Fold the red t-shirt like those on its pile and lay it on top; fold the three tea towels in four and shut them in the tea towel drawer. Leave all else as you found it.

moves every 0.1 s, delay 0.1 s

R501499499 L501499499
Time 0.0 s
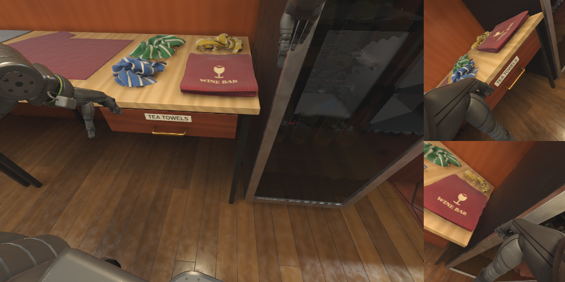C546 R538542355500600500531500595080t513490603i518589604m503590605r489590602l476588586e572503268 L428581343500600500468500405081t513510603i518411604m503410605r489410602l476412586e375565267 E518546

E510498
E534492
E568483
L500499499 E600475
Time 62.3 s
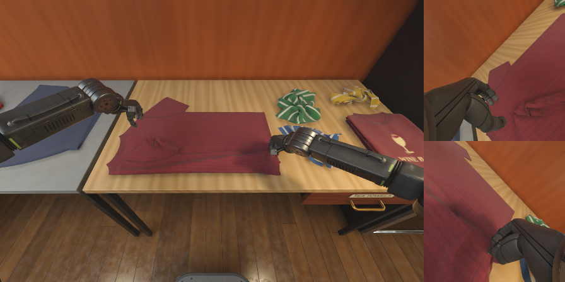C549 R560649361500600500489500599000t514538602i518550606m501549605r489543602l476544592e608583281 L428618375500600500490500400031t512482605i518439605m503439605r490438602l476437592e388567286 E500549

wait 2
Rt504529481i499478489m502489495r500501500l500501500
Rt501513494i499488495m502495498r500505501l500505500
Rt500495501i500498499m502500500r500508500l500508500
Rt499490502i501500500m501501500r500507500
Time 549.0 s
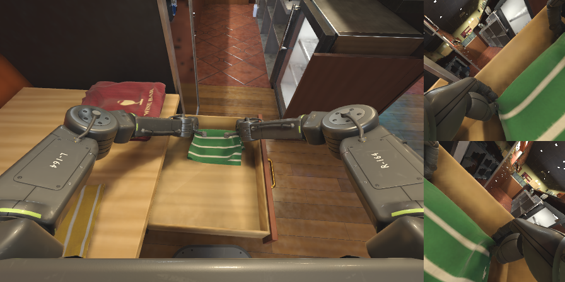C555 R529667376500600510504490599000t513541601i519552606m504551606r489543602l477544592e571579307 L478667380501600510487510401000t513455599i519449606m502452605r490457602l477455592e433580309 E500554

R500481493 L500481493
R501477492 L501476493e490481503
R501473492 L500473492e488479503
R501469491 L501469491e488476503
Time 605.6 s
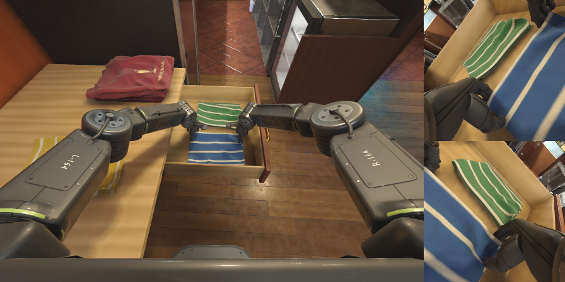C555 R530669372500596472500528596030t512518605i518561605m503561605r489561602l477563592e565578309 L477669374487596475476473407031t512482604i517439605m503439605r489439603l476437592e441583309 E500554

hold
hold
R500495499 L500494498i500499500r500499500l500499500
R500489499t500499500i500502500m500502500r500501500l500502500 L500488498t501502500i500498500m500499500r500498500l500498500
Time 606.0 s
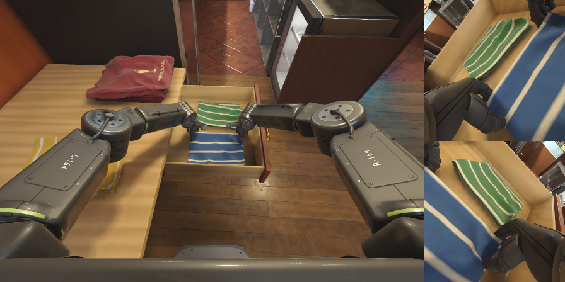C555 R530669371500596472500528596032t512517605i518561605m503561605r489562602l477564592e565578309 L477669374487596475476473407032t512483604i517439605m503438605r489438603l476437592e441583309 E500554

R500479499 L499477498
R500469498501501501500t500498500r500502500 L500467498500499500500t500503500i500497500m500497500r500497500l501497500
R499459497503501501500t501497500i500502500m500502500r500503500l500502500 L499458497501497499500e480469506
R500453496504501500500r500502500 L500454496503494498500t500503500i500497500m500497500r500497500l500497500e478465505
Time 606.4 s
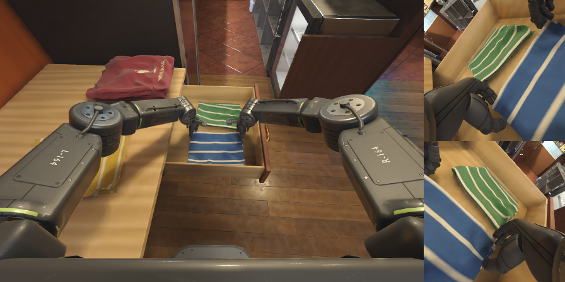C555 R530663371500596473501527596035t512516605i518563605m503563605r489564602l477566592e568574309 L477662374488596475477473407037t513485604i518436605m503436605r489436603l477434592e437579310 E500554

R499451494506500500500t500496500i500504500m500504500r500504500l500504500 L499453494505492496500t500503500i500497500m500497500r500497500l500497500e474466503
R499451492508500500500t500498500i500502500m500502500r500502500l500502500 L499455492506490495500e475467501
R498452490509500500500t500495500i500505500m500505500r500505500l500504500 L499456491507489495500t500504500i500497500m500496500r500496500l500496500e476470499
R498452489509500500500t500498500i500502500m500502500r500502500l500502500 L500456490508489495500t500503500m500498500r500498500l500498500
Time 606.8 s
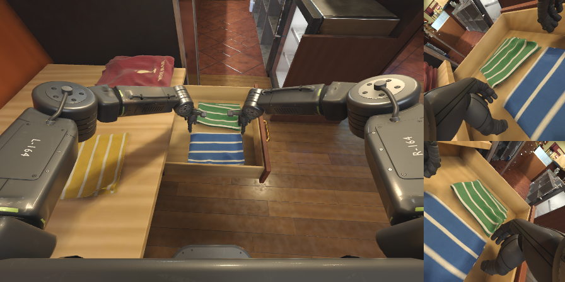C555 R530648370500598480501520598042t513512605i518567605m503567605r489567602l477569592e575563309 L477648373493598480484479404043t512488604i518433605m503433605r489433603l477431592e429567311 E500554

R498453487509500500500t500496500i500504500m500504500r500503500l500503500e518469493 L500455488508492496500t500503500i500497500m500497500r500497500l500497500
R498453486508500500500t500498500i500502500m500502500e517470492 L500454486508496497500t500502500
R498453484508500500500t500497500i500503500m500503500r500503500l500502500e518472490 L500453484509499498500t500503500i500498500m500498500r500497500l500498500
R498454483508500500500l500502500e518475489 L500453483509500499500i500498500m500498500
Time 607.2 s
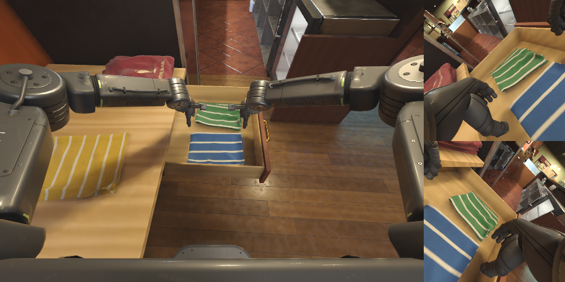C555 R529633367500599490501510599049t512508605i518570605m503571605r489570602l477573592e582552307 L477634369499599489492489401049t512491604i518430605m503430605r489429603l477427592e421558310 E500554

R499459483507500500500t500498500l500501500e516477489 L501456483508500499500l500499500
R499464485506500500500m500501500r500501500l500501500e511479491 L501461484506500499500l500499500
R499473488505500500500e508485493 L500471487505500500500i500499500m500499500
R499482491 L500480490
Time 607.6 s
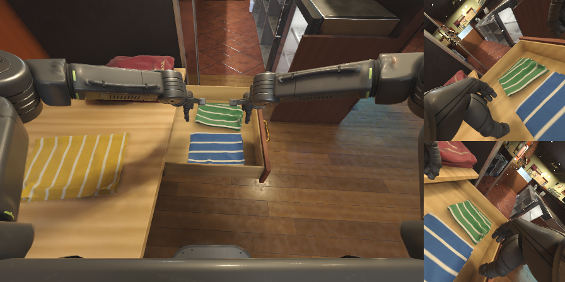C555 R529620362500600498501502600053t512506605i518572605m503572605r489572602l477575592e588545304 L477620365500600498492498400053t512493604i518428605m503428605r489428603l477425592e414550307 E500554

R499490495 L500489494
R499495497 L500494497
hold
hold
